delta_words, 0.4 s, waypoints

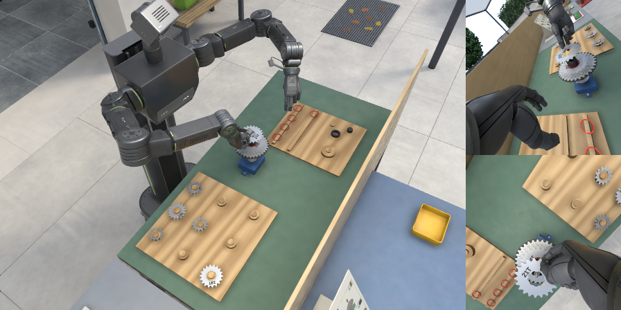R 15 1051 929, 57 43 70, -27 90 -33, 0, tips 18 54 94, 17 61 105, 2 61 108, -8 27 57, -17 28 51. L 170 1047 1095, 0 100 1, 1 -1 100, 49, tips 13 -8 104, 20 -70 105, 5 -70 105, -8 -34 55, -18 -33 49. Base. Camera 1259, -3 78 63, 100 4 0

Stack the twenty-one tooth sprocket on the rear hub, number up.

R down 21 away 4 tipaway 0 open 1t501503498i500493498m500498500r500500501l501500500 L right 0t500500500i500500500m500500500r500500500l500500499
